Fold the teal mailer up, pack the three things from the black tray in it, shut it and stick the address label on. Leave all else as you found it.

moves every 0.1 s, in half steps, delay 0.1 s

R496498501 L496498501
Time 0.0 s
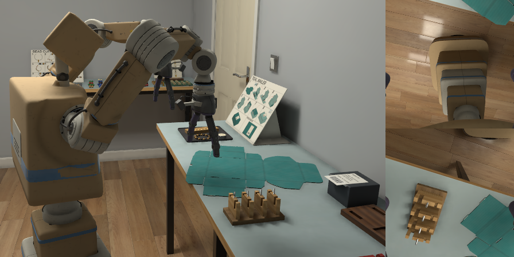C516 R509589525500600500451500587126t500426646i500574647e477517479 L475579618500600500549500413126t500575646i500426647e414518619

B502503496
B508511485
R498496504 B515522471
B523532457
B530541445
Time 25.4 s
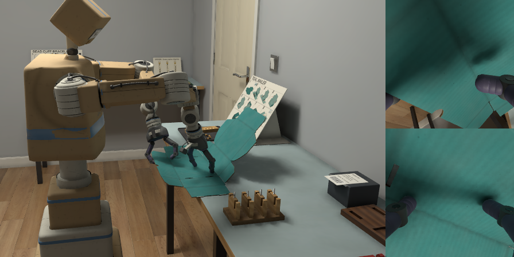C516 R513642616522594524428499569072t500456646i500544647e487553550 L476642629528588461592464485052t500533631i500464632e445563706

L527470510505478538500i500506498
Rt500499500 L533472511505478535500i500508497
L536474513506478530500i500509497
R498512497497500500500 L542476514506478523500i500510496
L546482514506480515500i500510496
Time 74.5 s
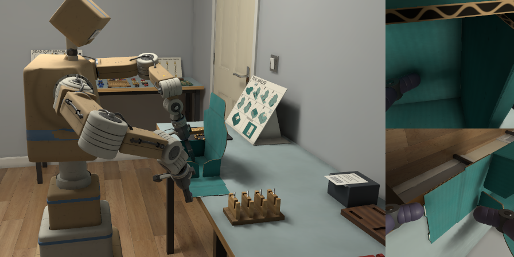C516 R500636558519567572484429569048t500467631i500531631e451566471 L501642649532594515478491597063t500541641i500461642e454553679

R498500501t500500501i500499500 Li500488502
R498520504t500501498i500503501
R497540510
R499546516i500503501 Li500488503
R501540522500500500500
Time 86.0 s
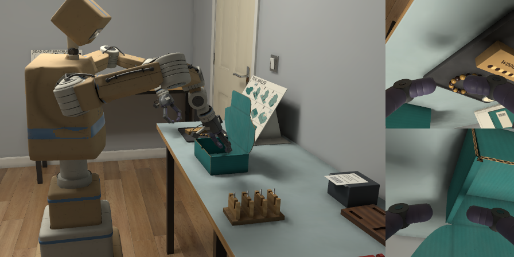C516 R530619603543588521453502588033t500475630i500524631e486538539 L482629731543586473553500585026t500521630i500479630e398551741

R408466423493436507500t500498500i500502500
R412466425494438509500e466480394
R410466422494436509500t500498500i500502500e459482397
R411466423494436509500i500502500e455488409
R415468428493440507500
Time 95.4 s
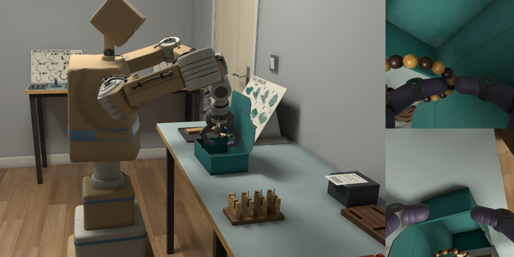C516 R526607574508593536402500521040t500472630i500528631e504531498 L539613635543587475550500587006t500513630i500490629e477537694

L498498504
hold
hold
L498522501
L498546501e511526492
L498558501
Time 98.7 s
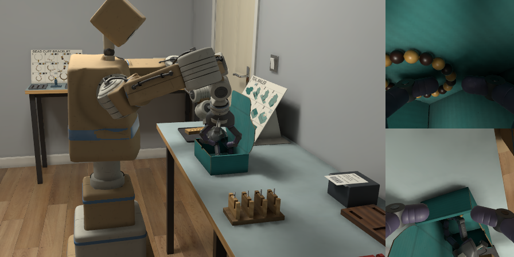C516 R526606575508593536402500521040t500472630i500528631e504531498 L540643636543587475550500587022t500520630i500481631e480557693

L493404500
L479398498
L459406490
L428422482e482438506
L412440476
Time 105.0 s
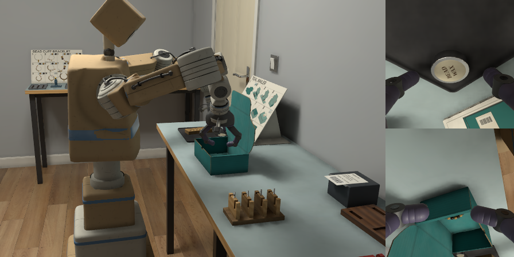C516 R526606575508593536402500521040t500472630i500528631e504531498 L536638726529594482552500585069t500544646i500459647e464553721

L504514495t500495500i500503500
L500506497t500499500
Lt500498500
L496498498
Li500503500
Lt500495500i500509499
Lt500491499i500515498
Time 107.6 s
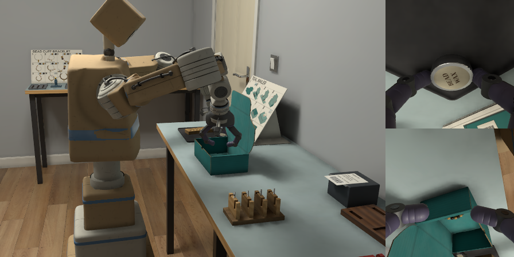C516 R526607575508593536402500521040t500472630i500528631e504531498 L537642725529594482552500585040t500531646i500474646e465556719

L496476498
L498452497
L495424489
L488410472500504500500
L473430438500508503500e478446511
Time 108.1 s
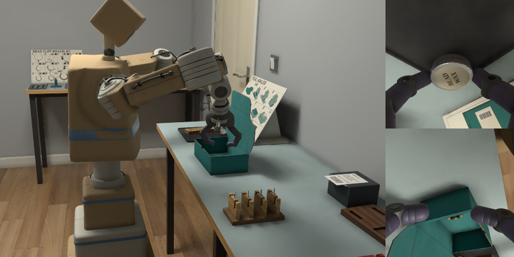C516 R526607575508593536402500521040t500472630i500528631e504531498 L537633725530594483552499586040t500531646i500474646e463551721

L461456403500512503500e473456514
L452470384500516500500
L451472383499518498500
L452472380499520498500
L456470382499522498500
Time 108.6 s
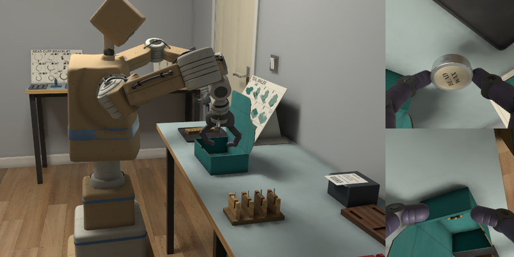C516 R526606575508593536402500521040t500472630i500528631e504531498 L528621702528594480561498579040t500531646i500474646e455540725

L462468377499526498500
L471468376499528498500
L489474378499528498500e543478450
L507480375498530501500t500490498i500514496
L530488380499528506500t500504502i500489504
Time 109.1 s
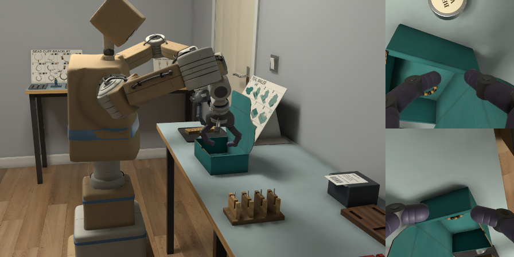C516 R526606575508593536402500521040t500472630i500528631e504531498 L521614671526593475577496564019t500521644i500486642e459535720

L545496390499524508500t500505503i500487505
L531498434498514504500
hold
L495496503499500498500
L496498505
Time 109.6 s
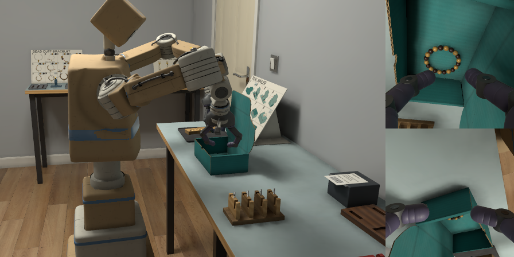C516 R526607574508593536402500521040t500472630i500528631e504531498 L528613649517594471586500551032t500525646i500476646e472534703

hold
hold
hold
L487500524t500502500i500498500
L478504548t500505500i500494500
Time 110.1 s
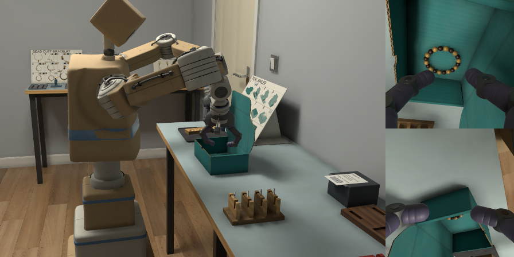C516 R526607575508593536402500521040t500472630i500528631e504531498 L528613650517594471586500551033t500525646i500476647e472534703

L472506561
L471508560t500505500i500495500
L471506560t500504500i500496500
L473506559t500505500i500495500
L474508557t500504500i500495500
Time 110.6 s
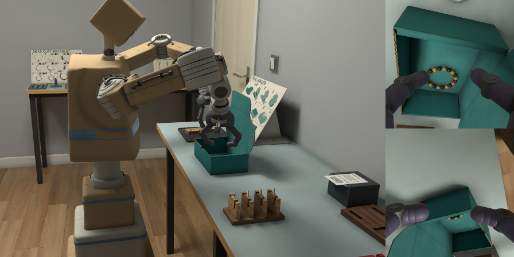C516 R526607575508593536402500521040t500472630i500528631e504531498 L522615663518594470586500551045t500531646i500470647e465535714

L475514555t500505500i500495500
L479526549t500504500i500496500
L484536546t500505500i500495500
L487546544t500504500i500495500
L489546537e494520512
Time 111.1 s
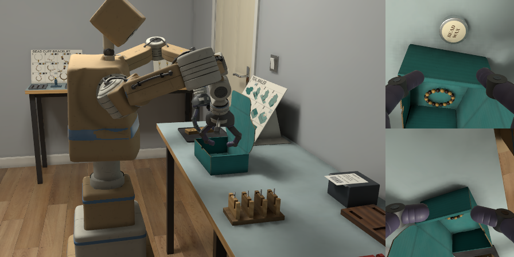C516 R526606575508593536402500521040t500472630i500528631e504531498 L517620677517594470586500551058t500538646i500464647e457539723

L492530523i500498500e496512508
hold
hold
hold
L503518493
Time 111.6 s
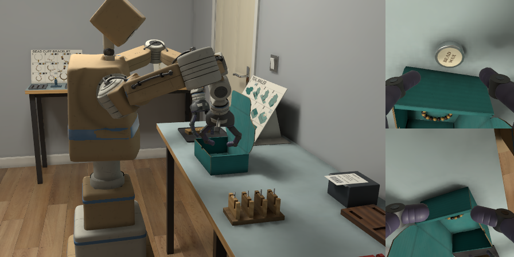C516 R526606575508593536402500521040t500472630i500528631e504531498 L515627682517594470586500551064t500540646i500460647e456542726

L505540487
L507550485
L505544487t500499500i500502500
L504536488t500495499i500507499
L503528490t500497500i500503500
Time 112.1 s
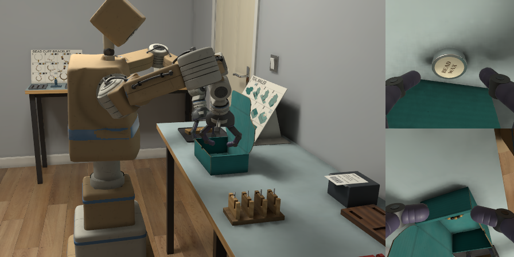C516 R526607575508593536402500521040t500472630i500528631e504531498 L517637680517594470586500551064t500540646i500460647e460548724

L501522492t500495499i500506499
L501516494t500500501i500499500
hold
L499500498
Lt500501500
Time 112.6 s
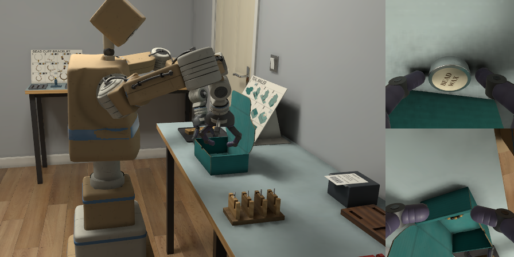C516 R526606575508593536402500521040t500472630i500528631e504531498 L518642678517594471586500551055t500536646i500465646e462551722

Lt500499499i500501500
Lt500495499i500506500
Lt500490498i500513498
Lt500486497i500520496
Lt500491499i500513498
Lt500503501i500496501
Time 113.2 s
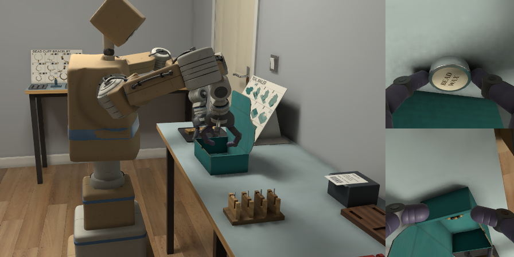C516 R526607575508593536402500521040t500472630i500528631e504531498 L518643678517594471586500551041t500529645i500472645e462551722

Lt500501501i500499501
Lt500497500i500505500
Lt500492499i500512498
Lt500491498i500514497
Lt500490498i500514497
Lt500488497i500517495
Li500518495
Lt500486496i500520494
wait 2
L498480501
L498460501
L497434500
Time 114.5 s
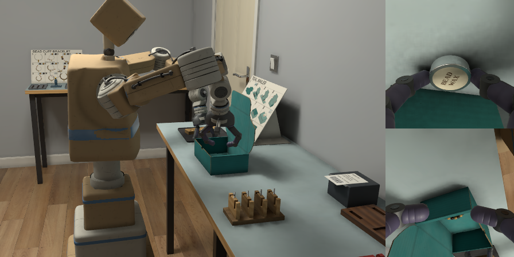C516 R526607575508593536402500521040t500472630i500528631e504531498 L518640678517594471586500551040t500529646i500473646e462551722

L498420497
L502414489e494448492
L505422477
L514436454
L522456431
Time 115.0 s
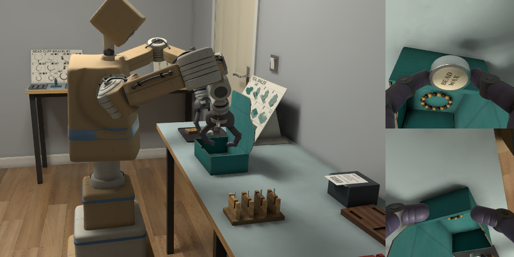C516 R526606575508593536402500521040t500472630i500528631e504531498 L519621675518594471586500551040t500529646i500473646e459540722

L527476417
L528494412
L525516418
L523528425
L514522454
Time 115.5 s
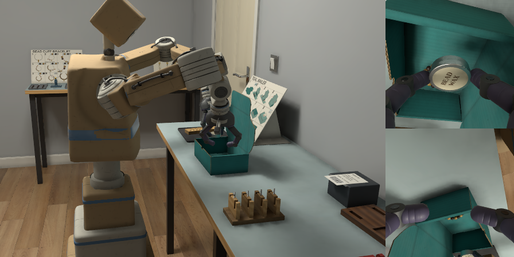C516 R526607575508593536402500521040t500472630i500528631e504531498 L526620654517594471586500551040t500529646i500473646e470538708

hold
L497498500
hold
L497498502
hold
L498498504
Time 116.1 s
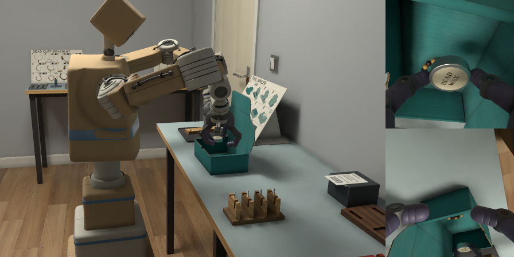C516 R526607575508593536402500521040t500472630i500528631e504531498 L528622650517594471586500551040t500529646i500473646e474540703

L498498504
L498498504
hold
hold
hold
L497520500
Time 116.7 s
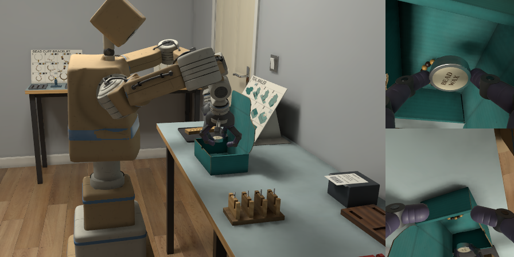C516 R526607575508593536402500521040t500472630i500528631e504531498 L528622650517594471586500551040t500529646i500473646e473540704

L499544498
L499558498
L500556500e510530493
L498552501
L496544501
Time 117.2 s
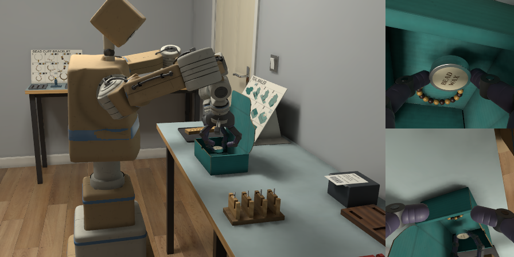C516 R526607575508593536402500521040t500472630i500528631e504531498 L528634650517594471586500551040t500529646i500473646e475546703

L496534501
L497526500
L498514501t500488497i500518495
Lt500491498i500513497
Lt500497499i500505499
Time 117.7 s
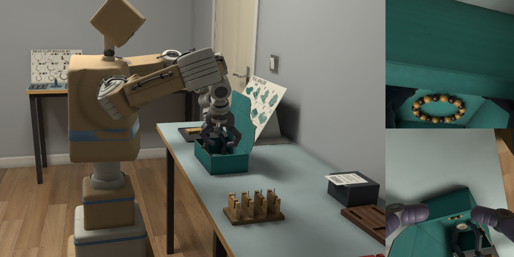C516 R526607575508593536402500521040t500472630i500528631e504532498 L528642650517594471586500551040t500529646i500473646e477552702

Lt500501500i500499500
Lt500503500i500497500
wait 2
Lt500504500i500496500
Li500495500
Lt500504500
Li500496500
Lt500502500
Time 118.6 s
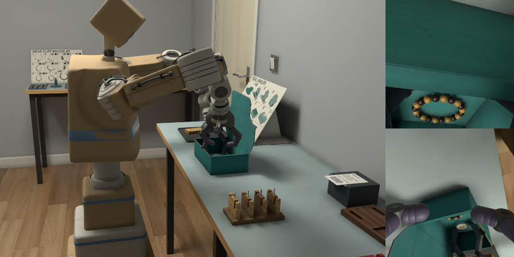C516 R526607575508593536402500521040t500472630i500528631e504532498 L528642650517594471586500551051t500535646i500467646e476552702

Li500497501
hold
Lt500499500i500498501
Lt500498500
L497494500
L497476500i500499500
L498450501
L496416501
L490390500
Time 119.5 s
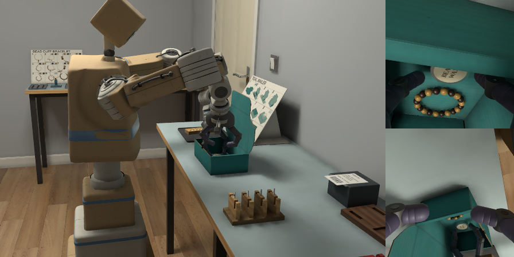C516 R526607575508593536402500521040t500472630i500528631e504532498 L528637650517594471586500551053t500535646i500465646e476549702

L464392498500498500500
L442408504501492502500t500501500i500499500
L448446547502474503500e459464546
L466482598502456506500t500502500i500498500e452486561
L477502627501444504500e445502568
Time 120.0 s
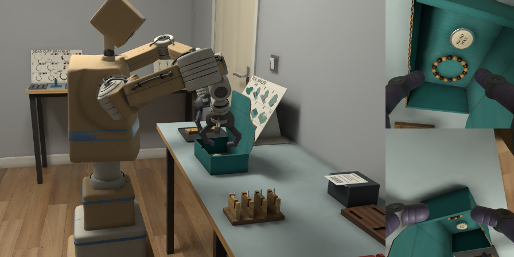C516 R526606574508593537402500521040t500472630i500528631e504531498 L520614653520594473581499558054t500535646i500465646e468535710

L481508632502442503500t500503500i500498500
L479508630503442500500
L478510631503440498500i500498500
L478512628502440496500
L479512630502440496500t500502500i500498500
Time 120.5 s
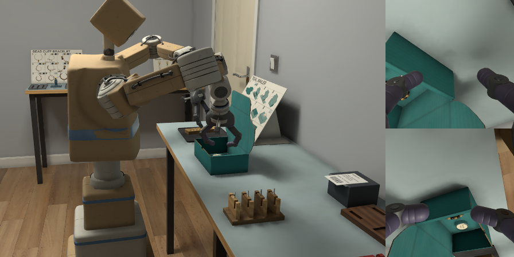C516 R526606575508593536402500521040t500472630i500528631e504531498 L515616687529595487542500591059t500538646i500463646e452537727

L480514627500444497500e447514533
L479514630500444497500t500502500i500498500
L483512628500444497500
L481512629499444498500t500502501i500498501
L482512630500446500500
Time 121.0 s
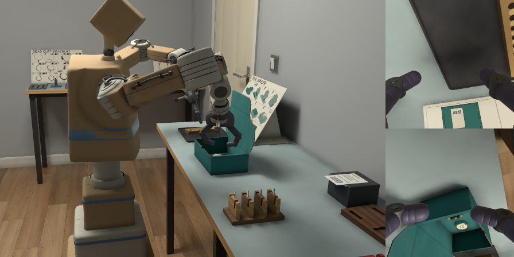C516 R526606575508593536402500521040t500472630i500528631e504531498 L510620721535594503492500600063t500540645i500461646e437543737

L486510618500454500500i500499500
L491506577501470502500
hold
L500496500
L499496496502500499500
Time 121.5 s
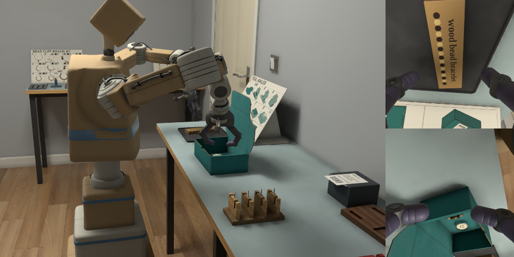C516 R526606575508593536402500521040t500472630i500528631e504531498 L507623745531594513460501592066t500542646i500460646e433546739

L500500497t500501499i500498500
L508520501
L515544504t500501500e527512493
L517556507
L516552506t500499500i500502500
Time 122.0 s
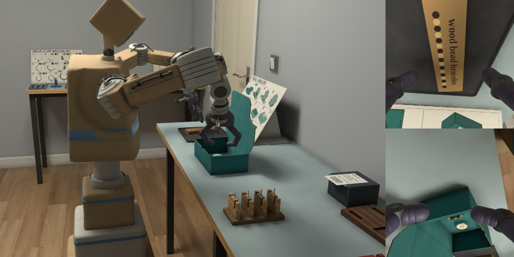C516 R526606575508593536402500521040t500472630i500528631e504531498 L509628746531594514460500592068t500543646i500458646e435548738

L513544505i500501500
L510534503t500496500i500504500
L507524503t500496500i500506500
L506516501t500498500i500502500
L502506499t500495499i500508499
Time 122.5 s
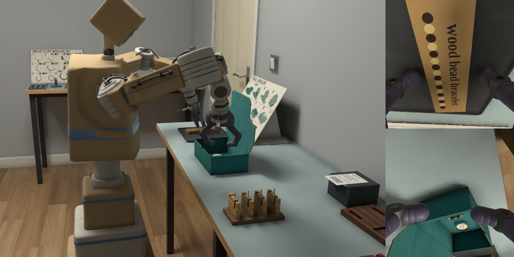C516 R526606575508593536402500521040t500472630i500528631e504531498 L513640747531594514460500592063t500540646i500461646e440552737

Lt500501500i500499500
Lt500501500
Lt500499500i500501500
Lt500498500i500501500
hold
hold
